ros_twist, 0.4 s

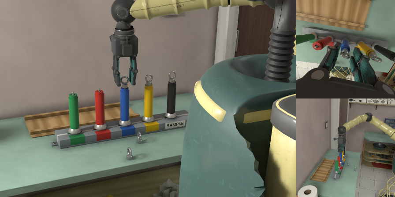R 775 27 204, 0 0 -100, -13 -99 0, 38. Base. Camera -543 507 709, 85 -37 -38, -39 -92 2

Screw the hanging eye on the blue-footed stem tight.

twist: {linear: {x: -0.001, y: 0.000, z: 0.001}, angular: {x: 0.00, y: 0.00, z: 1.96}}
gripper: {position: 0.038}
cmd_vel: {linear: {x: 0.000, y: 0.000}, angular: {z: 0.000}}
